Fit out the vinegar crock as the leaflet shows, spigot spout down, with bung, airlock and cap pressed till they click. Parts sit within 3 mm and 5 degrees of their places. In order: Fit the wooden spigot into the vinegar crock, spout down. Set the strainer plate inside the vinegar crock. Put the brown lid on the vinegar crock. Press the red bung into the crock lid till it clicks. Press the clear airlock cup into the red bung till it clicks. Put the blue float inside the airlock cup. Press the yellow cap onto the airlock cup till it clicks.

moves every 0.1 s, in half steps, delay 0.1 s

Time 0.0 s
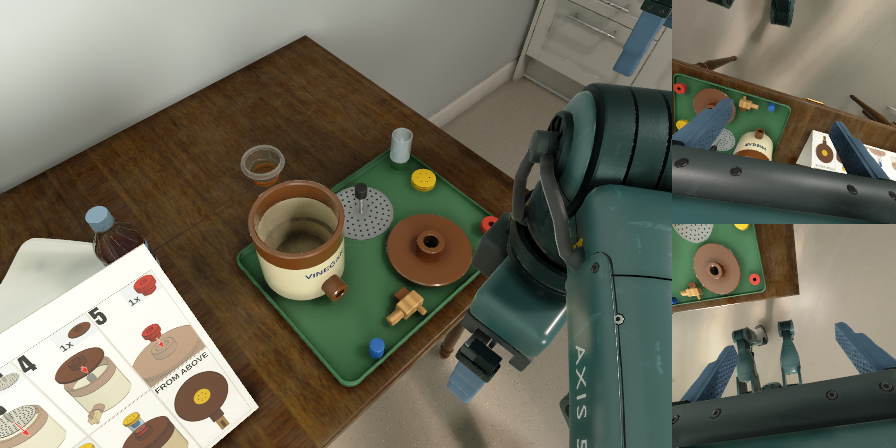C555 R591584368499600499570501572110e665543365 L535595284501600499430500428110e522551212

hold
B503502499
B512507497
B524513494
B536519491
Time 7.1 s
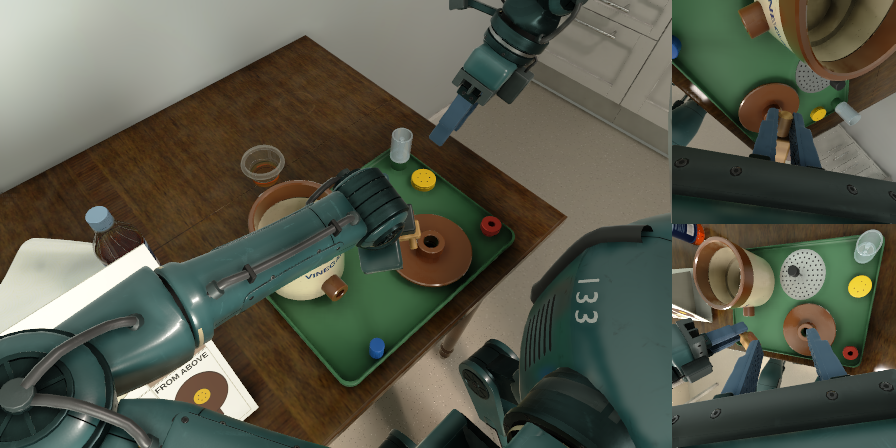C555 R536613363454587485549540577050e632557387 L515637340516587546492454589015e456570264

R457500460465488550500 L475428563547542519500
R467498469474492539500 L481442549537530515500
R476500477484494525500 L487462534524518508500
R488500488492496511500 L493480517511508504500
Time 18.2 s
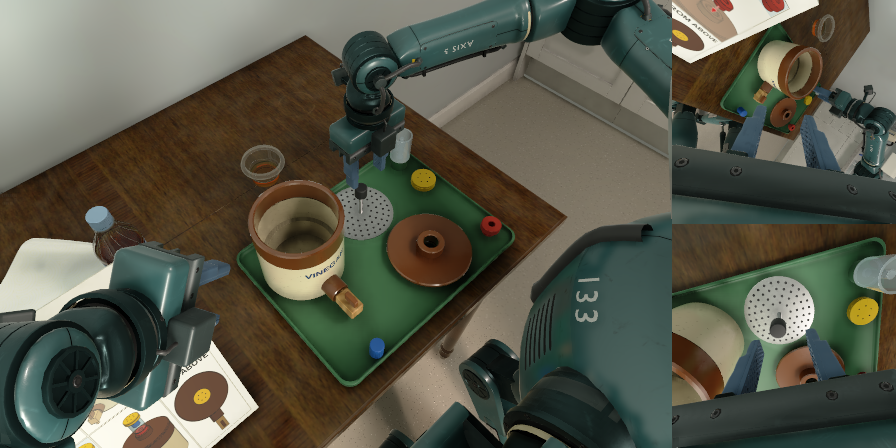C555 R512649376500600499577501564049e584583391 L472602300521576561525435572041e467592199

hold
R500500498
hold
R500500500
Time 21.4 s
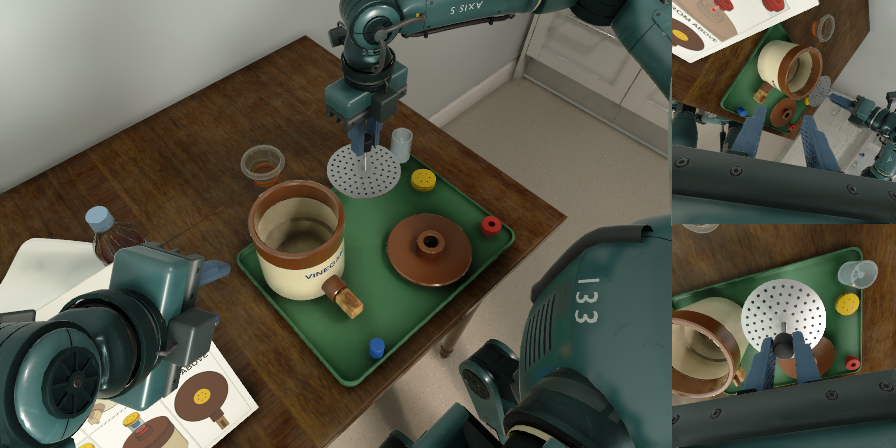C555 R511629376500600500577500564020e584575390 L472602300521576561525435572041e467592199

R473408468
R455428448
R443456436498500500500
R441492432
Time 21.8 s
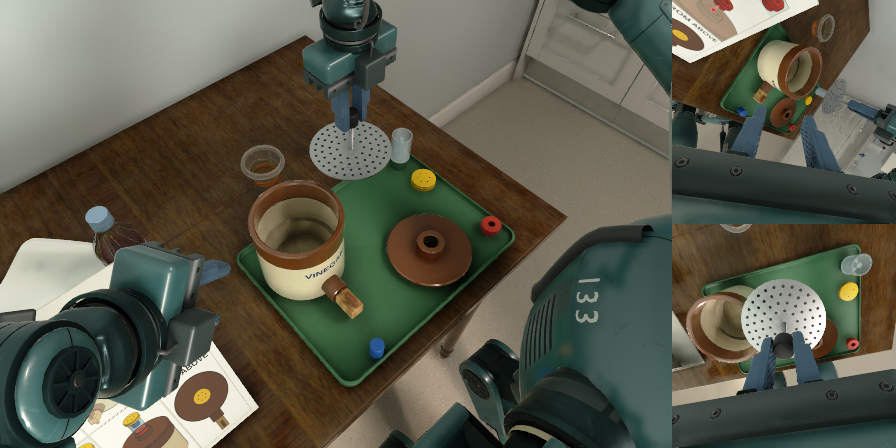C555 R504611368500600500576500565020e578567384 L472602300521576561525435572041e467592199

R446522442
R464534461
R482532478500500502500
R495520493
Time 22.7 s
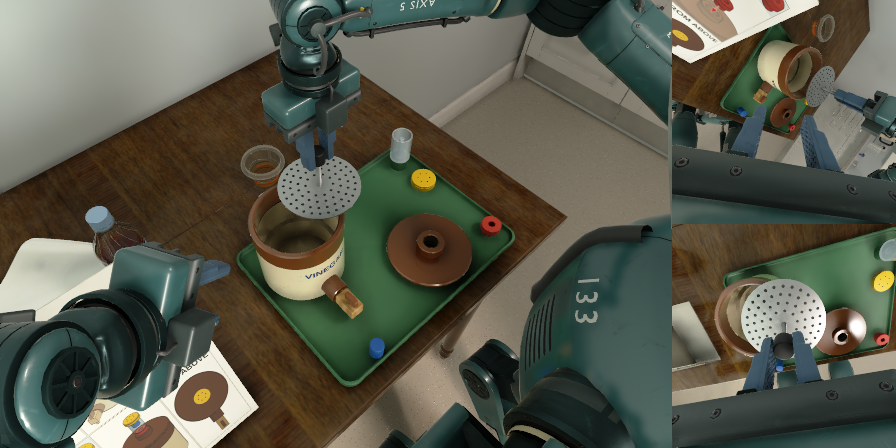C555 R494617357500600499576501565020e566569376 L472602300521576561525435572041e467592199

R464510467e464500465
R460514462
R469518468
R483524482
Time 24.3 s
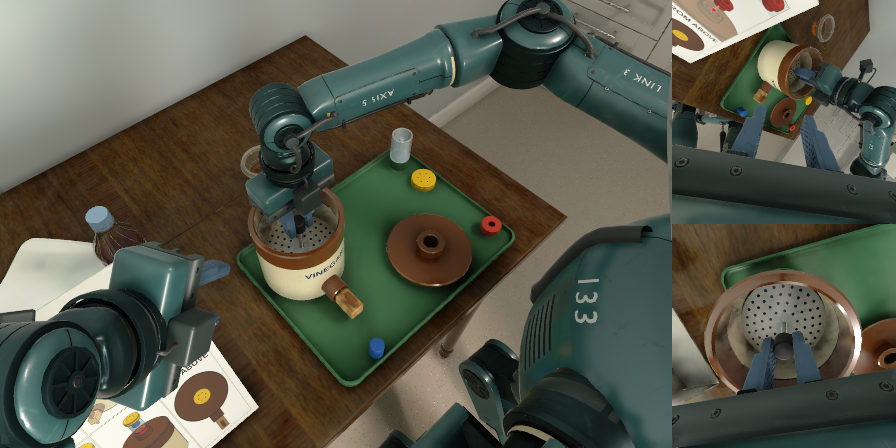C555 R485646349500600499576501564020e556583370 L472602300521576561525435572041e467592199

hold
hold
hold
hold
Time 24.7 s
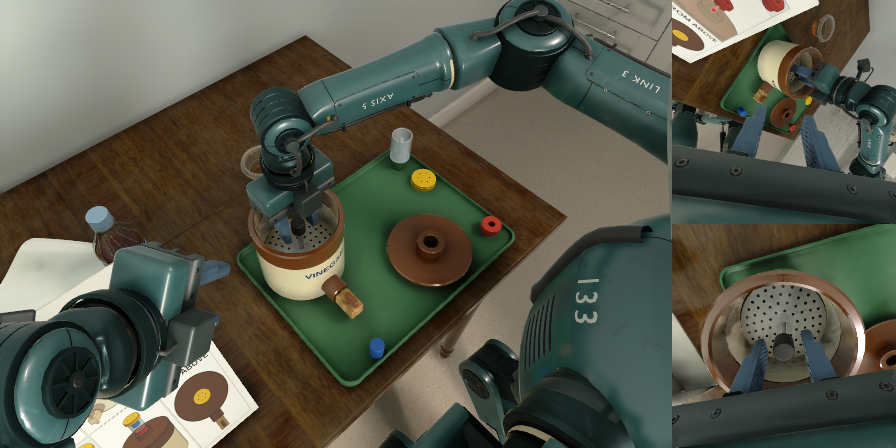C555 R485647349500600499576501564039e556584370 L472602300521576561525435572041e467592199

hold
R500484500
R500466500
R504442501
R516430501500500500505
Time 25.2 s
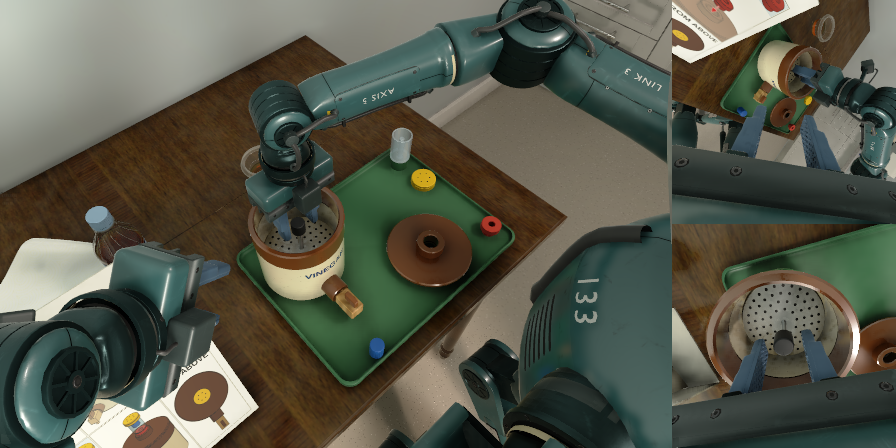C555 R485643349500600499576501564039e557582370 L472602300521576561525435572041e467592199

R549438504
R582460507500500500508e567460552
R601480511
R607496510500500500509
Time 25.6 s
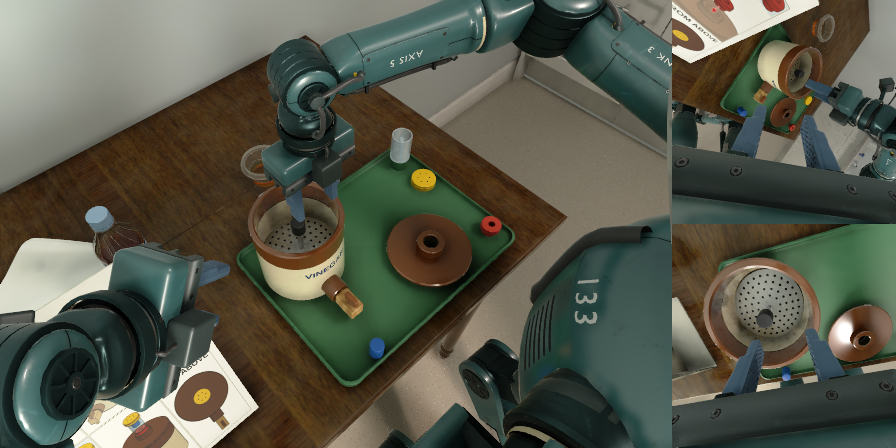C555 R495631350500600499576501565052e565574377 L471602300521576561525435572041e467592199

R607510510
R603520510500500498508
R599534509500500498500
R597546509500500498506
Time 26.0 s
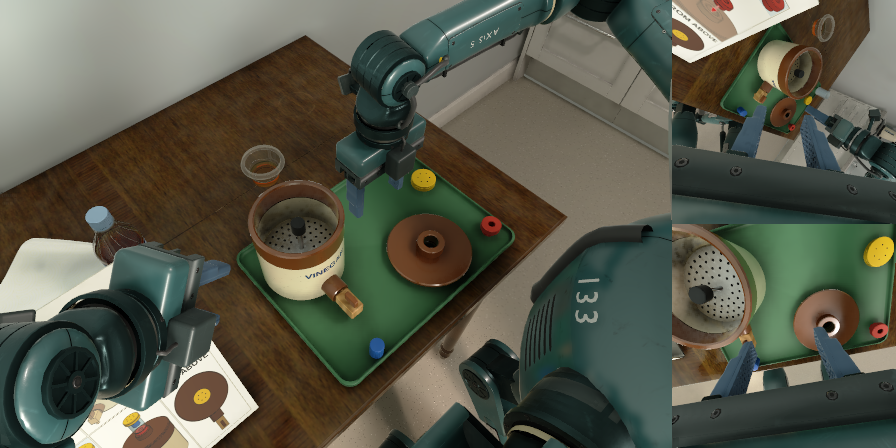C555 R517632352499600500576501565069e582572388 L472602300521576561525435572041e467592199

R586562509e565520528
R572576507
R549582502500500500500
R529584502
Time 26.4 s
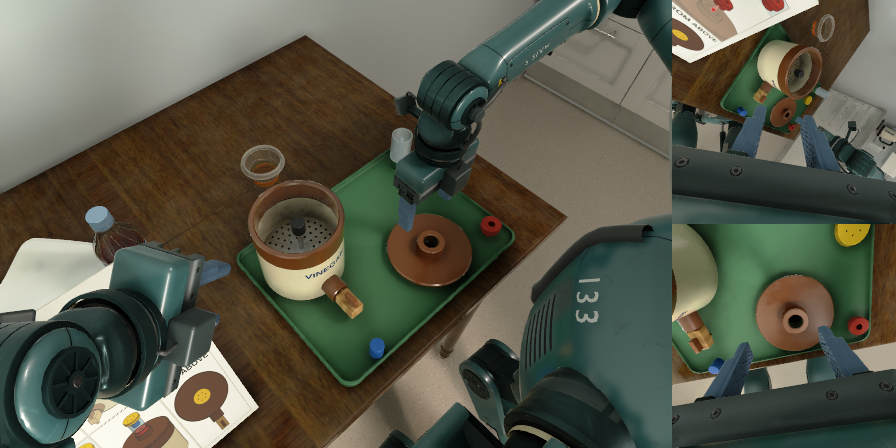C555 R535645353499600499576501564075e596576394 L472602300521576561525435572041e467592199

R512566502
R504544501
R500522500
hold
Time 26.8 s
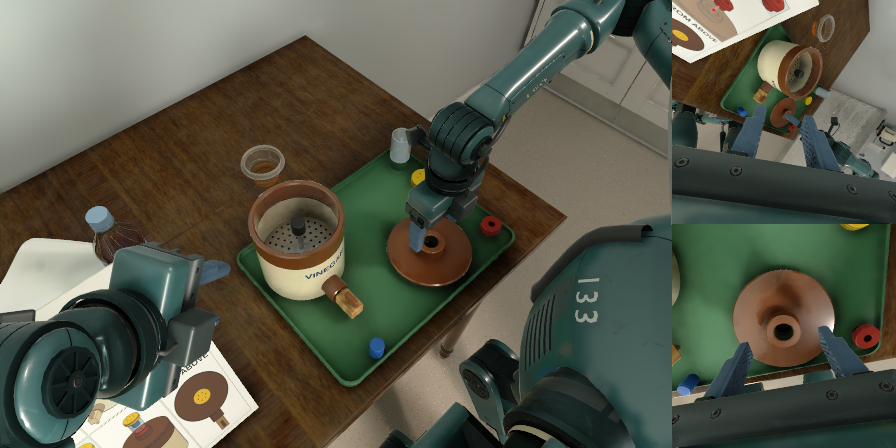C555 R539659354499600499576501564075e597584396 L472602300521576561525435572041e467592199

hold
hold
hold
R500516500
R500534500498498498500
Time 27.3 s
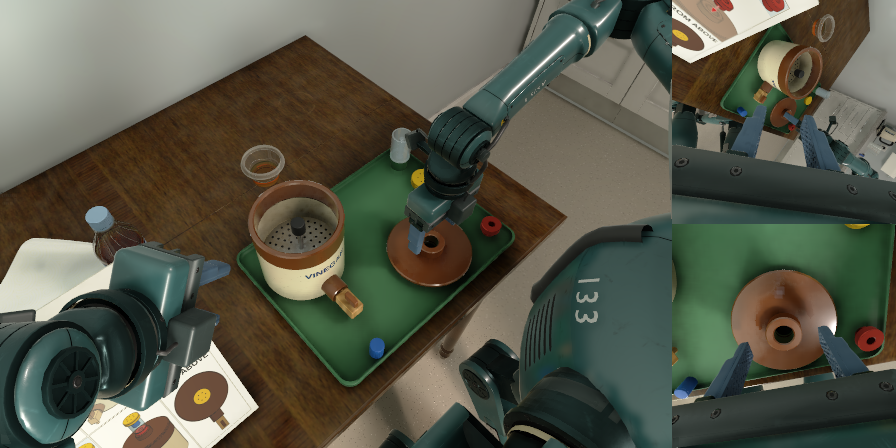C555 R539660354499600499576501564075e597584396 L472602300521576561525435572041e467592199

R502542500
R500534500
R500520500
R500508500
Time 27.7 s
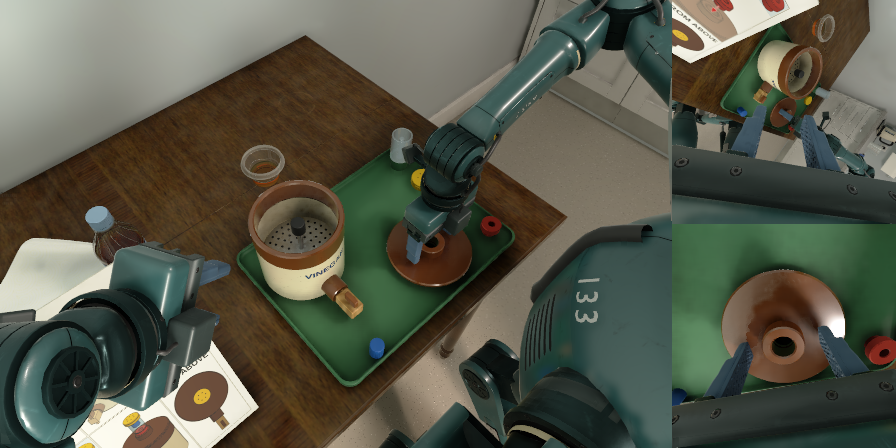C555 R539667354500600498576501565075e596589396 L472602300521576561525435572041e467592199

hold
hold
R500498500500500500460
R500498500500500500460
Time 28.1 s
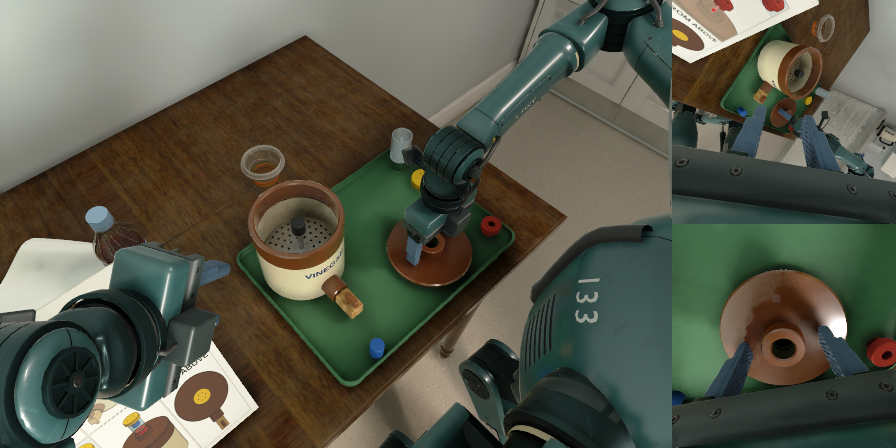C555 R539668354500600498576501565074e596589396 L472602300521576561525435572041e467592199

R500500500500500500460
R500500500500500500460
R500500500500500500460
R500500500500500500460
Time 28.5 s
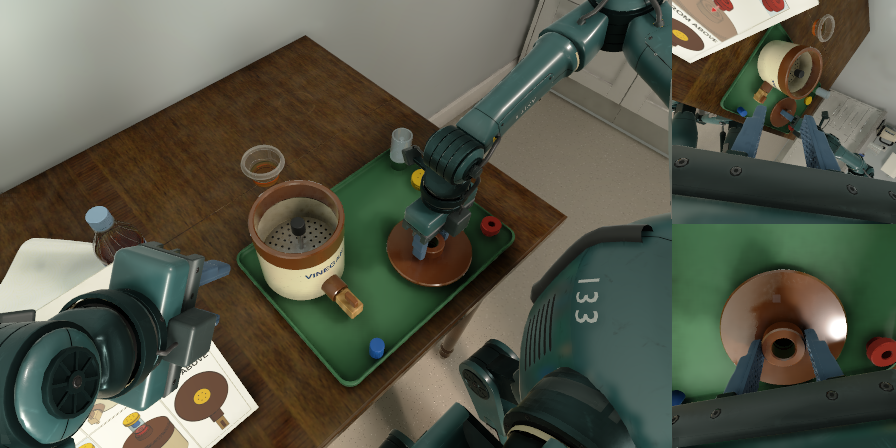C555 R539668354500600498576501565046e596589396 L472602300521576561525435572041e467592199

R500500500502500500490
R500500500502500500490
R500500500500500500490
hold
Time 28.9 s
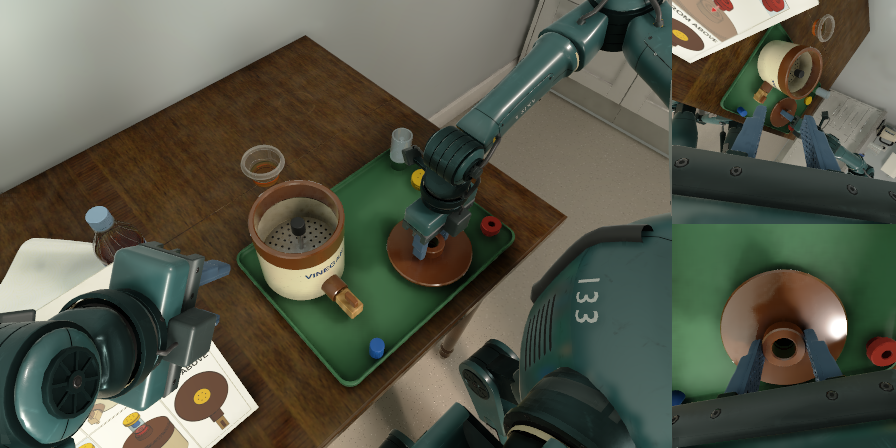C555 R539668354500600499576501565045e596589396 L472602300521576561525435572041e467592199

hold
hold
hold
R500484500e502484500
R500466500e502474498
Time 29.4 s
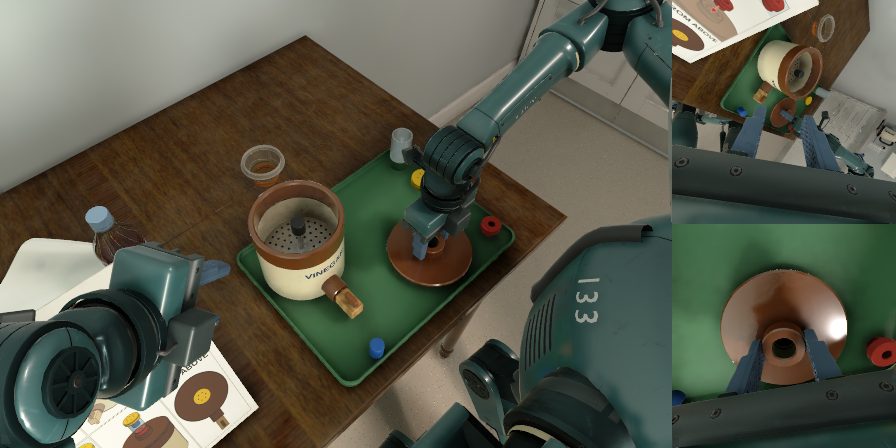C555 R539667354500600498576501565045e596588396 L472602300521576561525435572041e467592199

R504438499
R506414499
R500400500
R488396502
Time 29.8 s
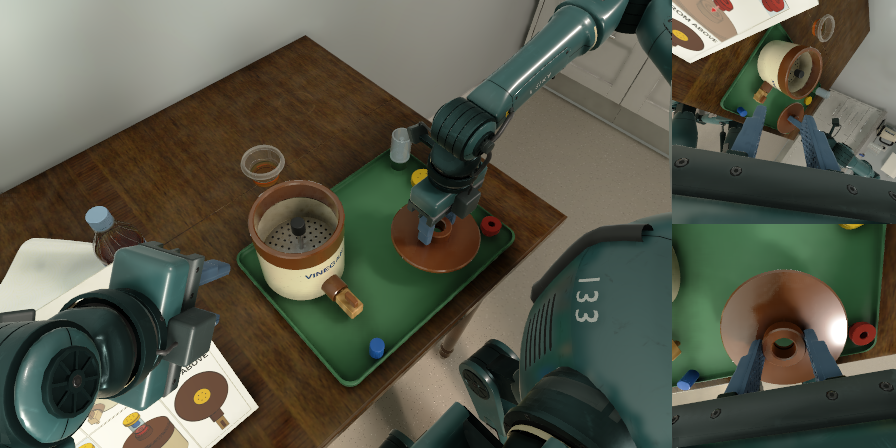C555 R540653353500600499576501565045e598582396 L472602300521576561525435572041e467592199

R468402505
R447410508e471456480
R427424511500502500500e450464475
R413440514e437474471
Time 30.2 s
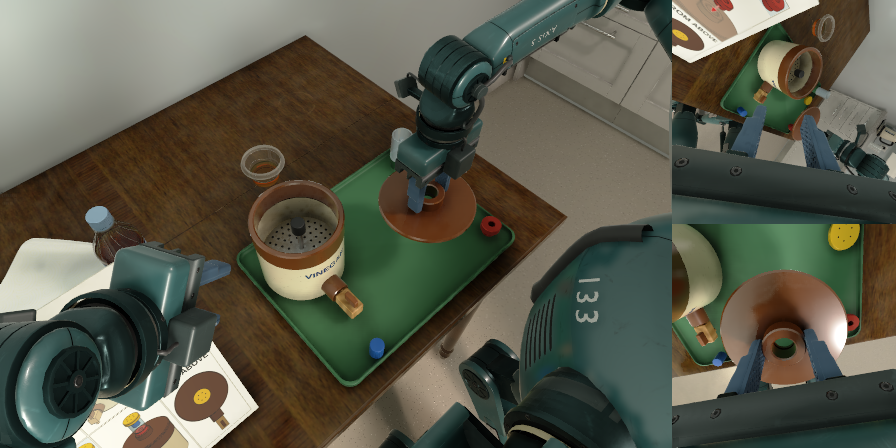C555 R532634355500600499576501565045e597573394 L472602300521576561525435572041e467592199

R405460515500500500500
R401472515
R405484515
R411490514
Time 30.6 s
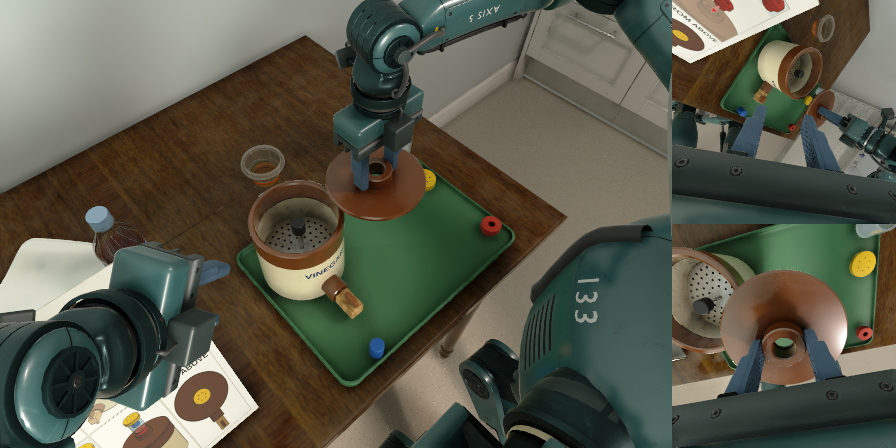C555 R512626358501600498576500565045e582570387 L472602300521576561525435572041e467592199

R433496512
R455500509
R479500505
hold
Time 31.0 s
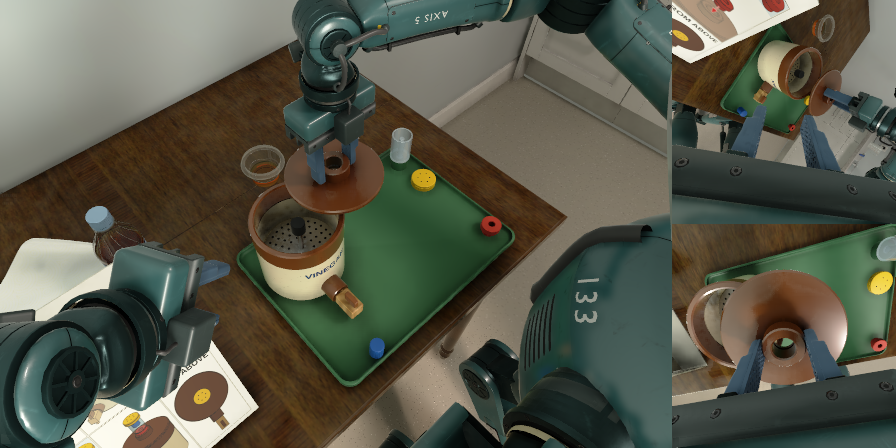C555 R499625360500600498576501565045e571571381 L472602300521576561525435572041e467592199

hold
hold
R493500493
R481500483
R465502469
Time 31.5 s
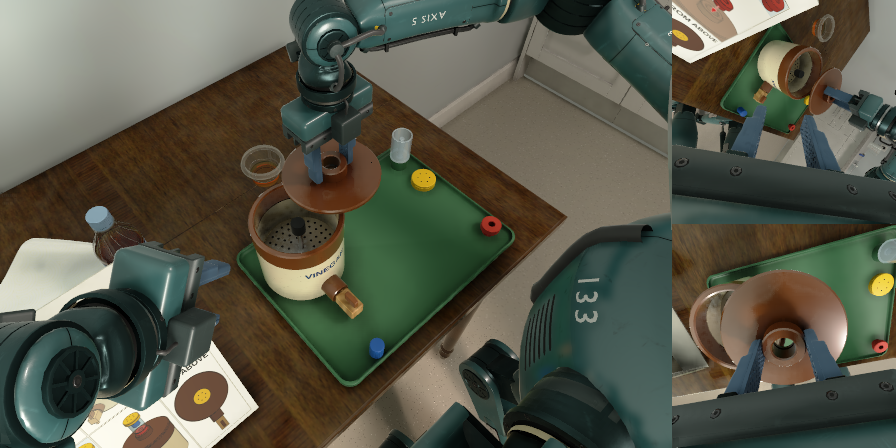C555 R498625360500600499576501565045e570572380 L472602300521576561525435572041e467592199

R455504460
R453510457
R457512460
R472516474
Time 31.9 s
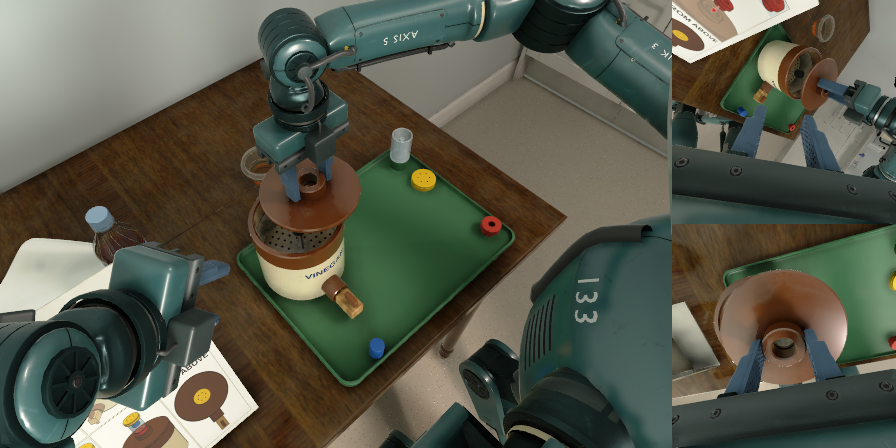C555 R489627352501600499576500565045e561573373 L471602300521576561525435572041e467592199

R486520488
R495522497498500500500
R498522500
R500520502
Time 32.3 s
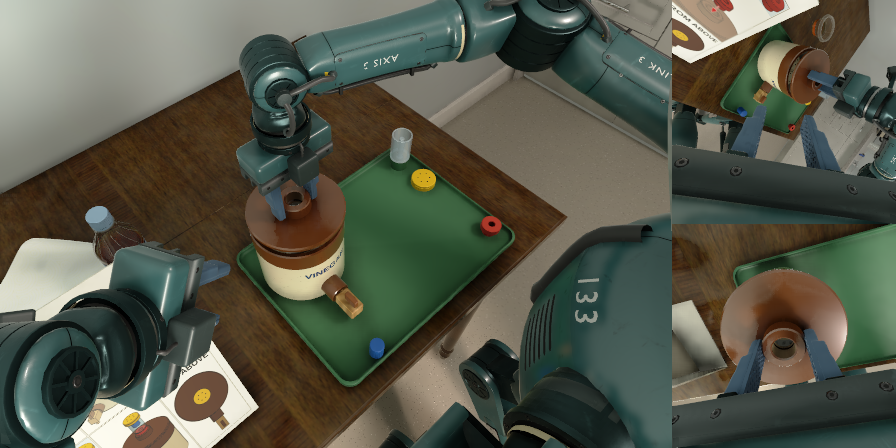C555 R485631349500600498576501565045e557576369 L472602300521576561525435572041e467592199

R502516500
R502510500
R500504500500500500518
hold
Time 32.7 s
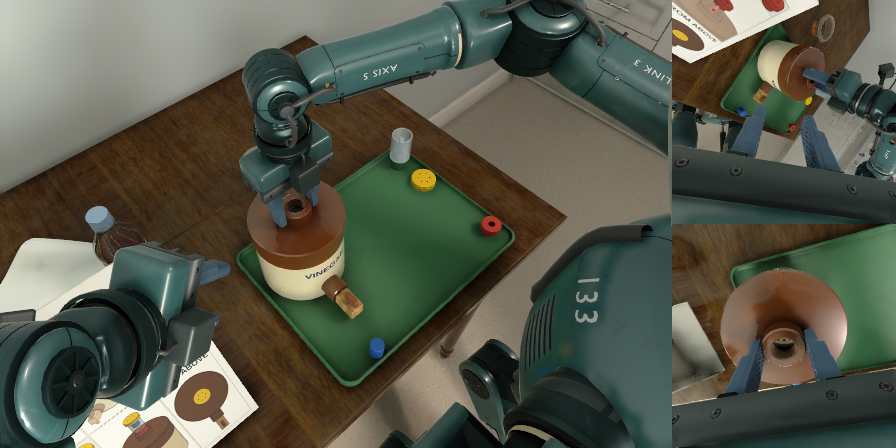C555 R485635349500600498576501565045e557578370 L472602300521576561525435572041e467592199

hold
hold
hold
hold
R500484500
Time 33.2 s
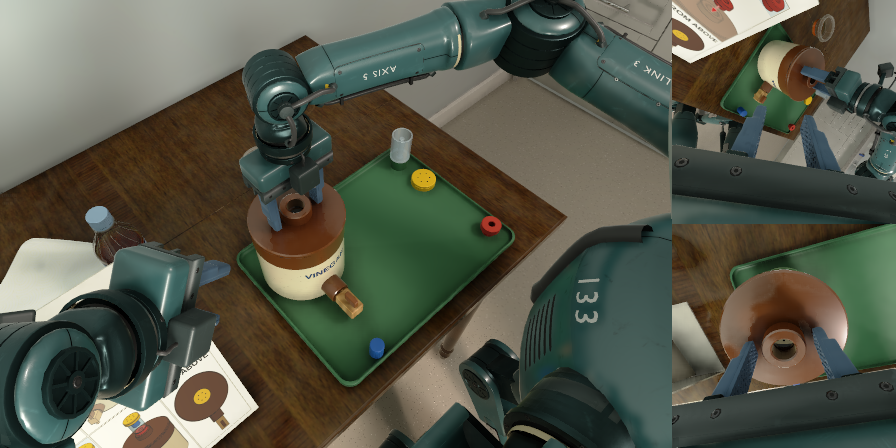C555 R485635349500600498576501565063e557578370 L472602300521576561525435572041e467592199

R504466501
R531460505e527466518
R565466512e553462542
R592482518e574474561
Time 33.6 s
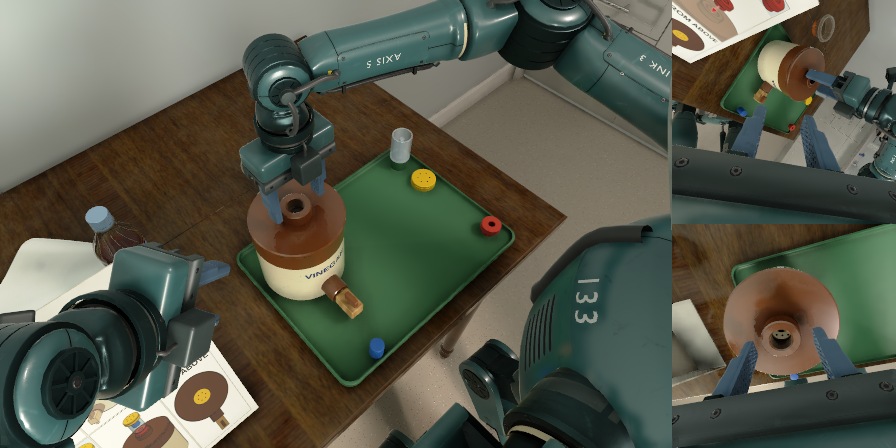C555 R488630349500600498576501565063e559574371 L471602300521576561525435572041e467592199

R606502520
R611516521
R611520521502500500497
R613526521
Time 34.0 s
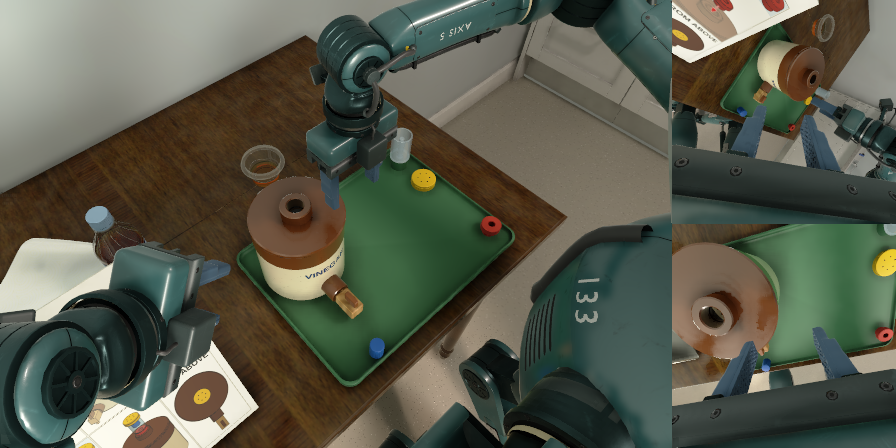C555 R512629354500600498576501565063e582571387 L472602300521576561525435572041e467592199

R611530521
R611534521e601510535
R608538520e599512527
R608542520
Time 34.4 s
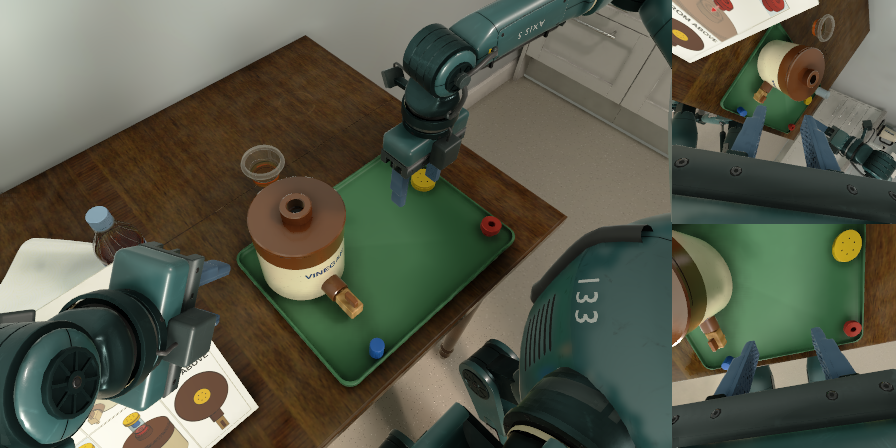C555 R532635357500600499576501565060e597573394 L472602300521576561525435572041e467592199

R604546520500500498497
R600552519
R596562517
R581572516
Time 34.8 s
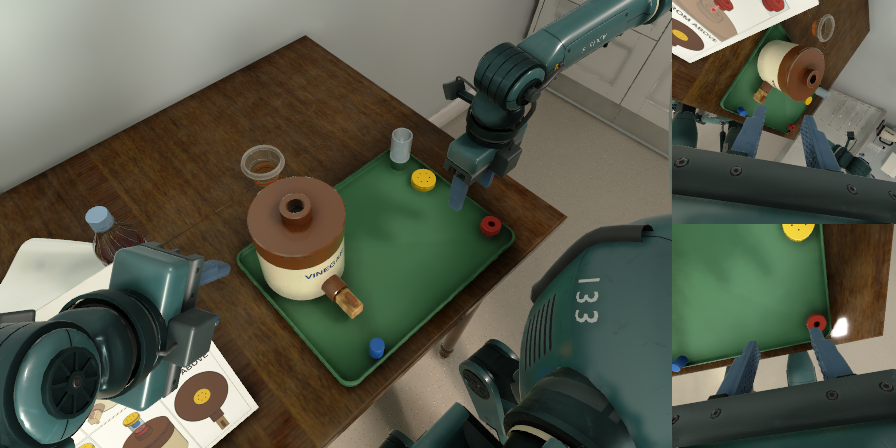C555 R554645361500600499576501565057e619578397 L472602300521576561525435572041e467592199

R560576511e556536495
R533564505
R512548502
R500524502
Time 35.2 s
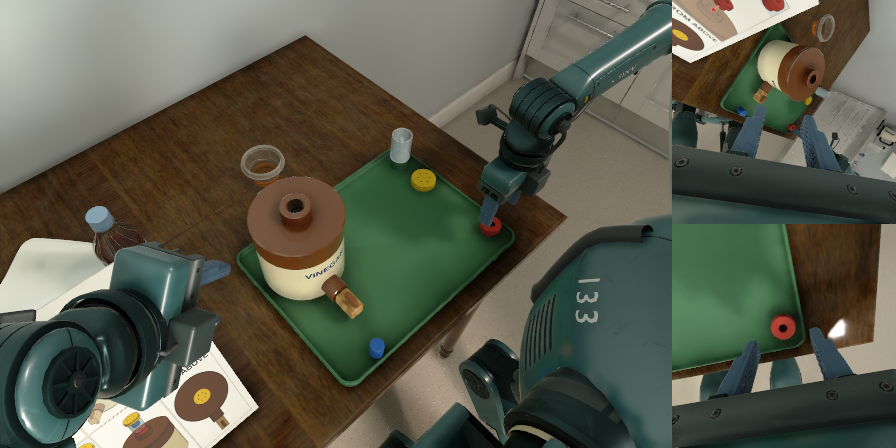C555 R567661363500600498576501565057e632587397 L472602300521576561525435572041e467592199

R498508500
hold
hold
R498512498
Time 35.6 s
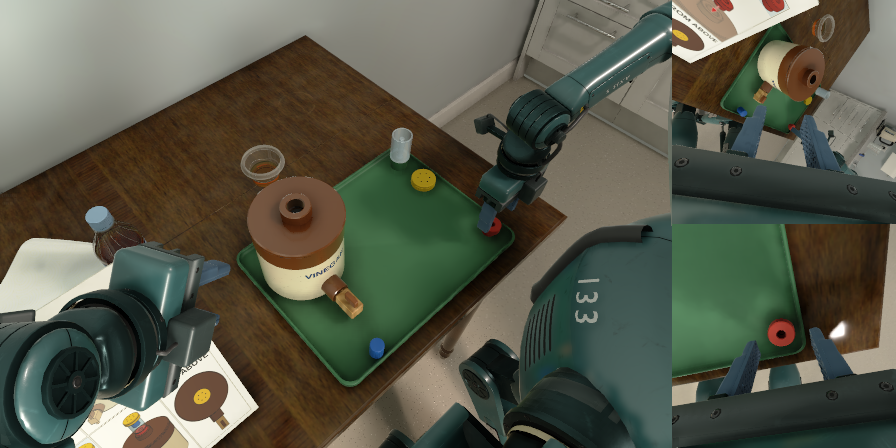C555 R567663364500600499576501565057e631588397 L472602300521576561525435572041e467592199

R495524497
R496530499
R498528500
R500518500
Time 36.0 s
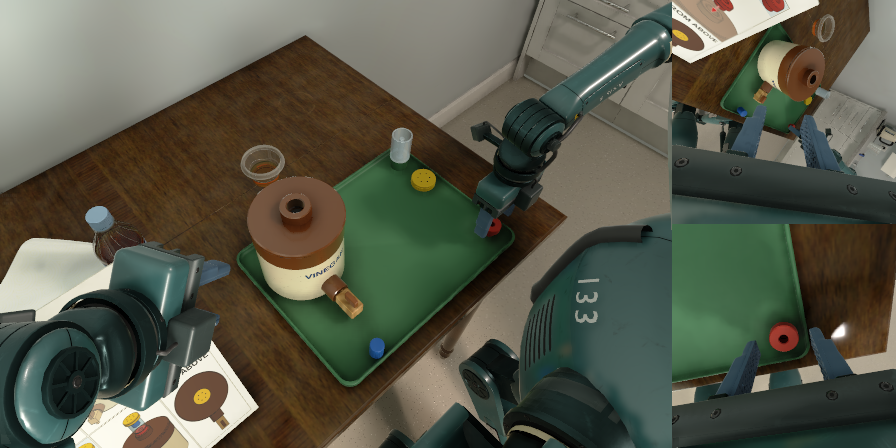C555 R566667363500600498576501565057e629590397 L472602300521576561525435572041e467592199

hold
hold
R500500500502500500460
R500500500502500500460
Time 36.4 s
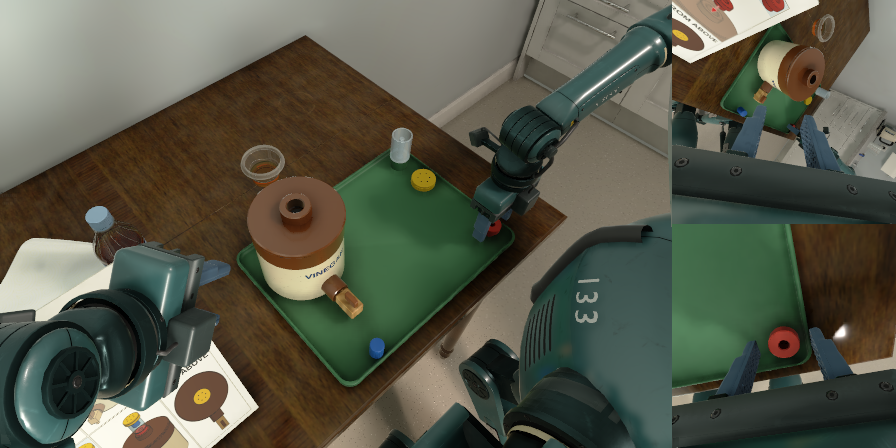C555 R566669363500600498576501565057e629591398 L472602300521576561525435572041e467592199

R500500500500500500460
R500500500500500500460
R500500500500500500464
hold
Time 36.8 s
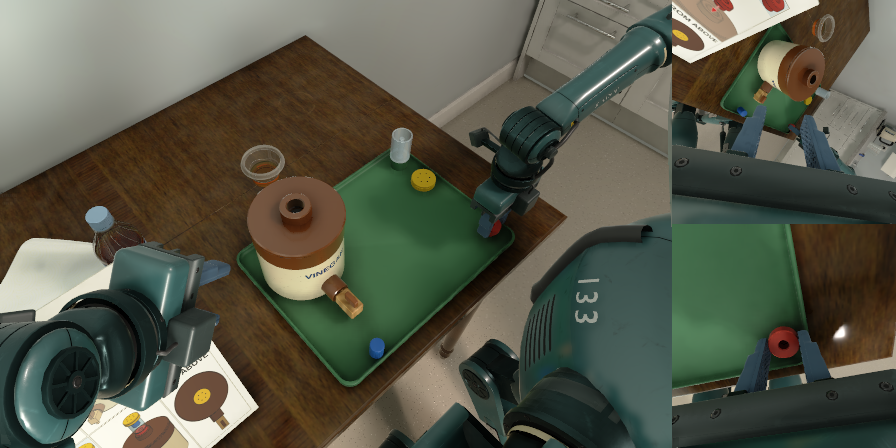C555 R566669363500600499576500565032e629591398 L472602300521576561525435572041e467592199

hold
hold
R500486500
R496468501
R479446497
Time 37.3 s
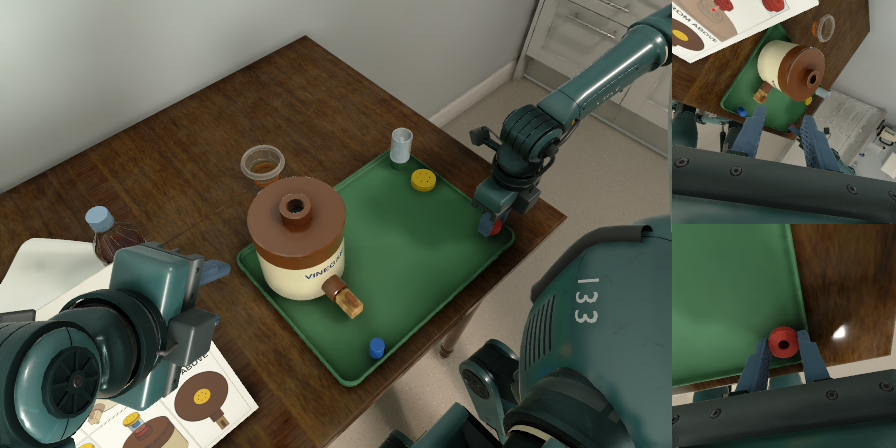C555 R566666363500600499576500565031e629590397 L472602300521576561525435572041e467592199

R460434492e466462503
R440430489e438456502
R423434488e425462502
R415438485498502500500e418466497
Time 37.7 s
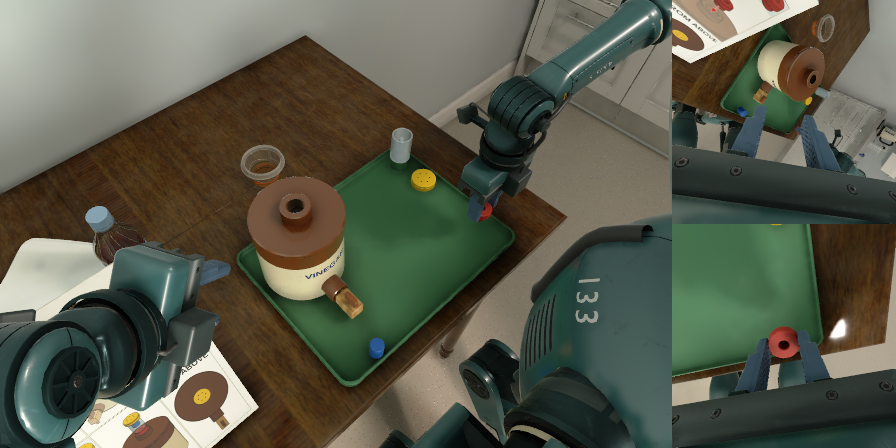C555 R557654362501600499576500565031e622583398 L472602300521576561525435572041e467592199

R412440483e418466491
R410442484e419468486
R410444484e418472480
R410446484e419474476
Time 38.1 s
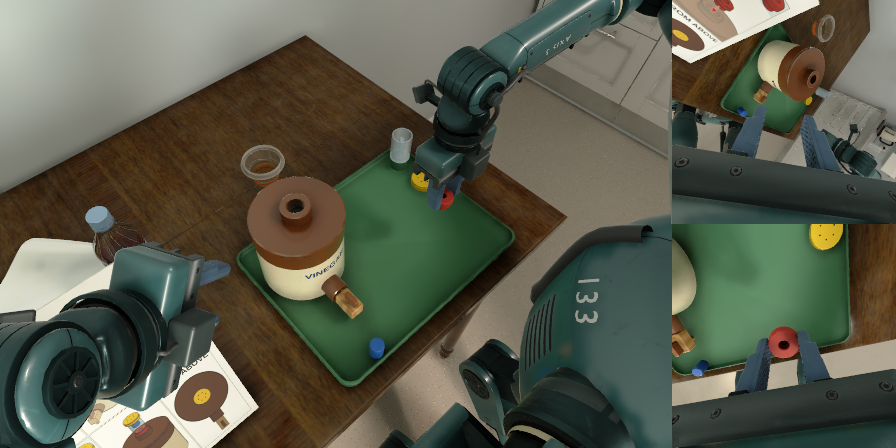C555 R538641358501600499577500564031e604576396 L472602300521576561525435572041e467592199

R408448484e421478472
R408450484e424478467
R408452484
R408452484
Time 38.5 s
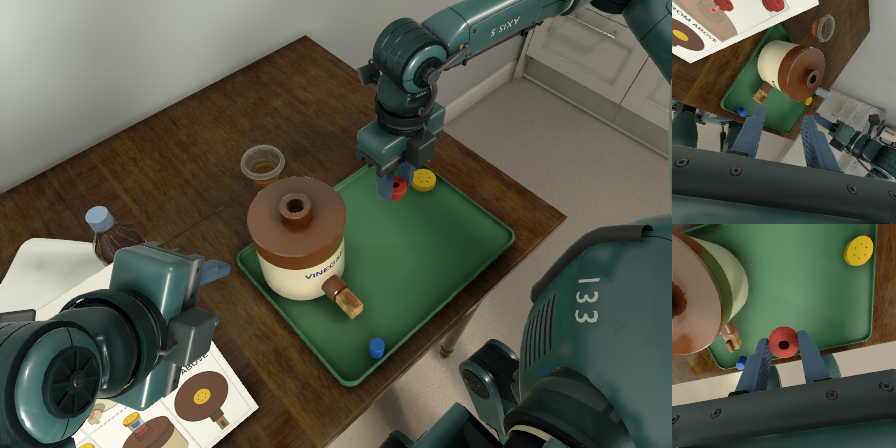C555 R519630355501600499577500564031e587571390 L472602300521576561525435572041e467592199

R406454484
R406458484
R404462483
R408474484
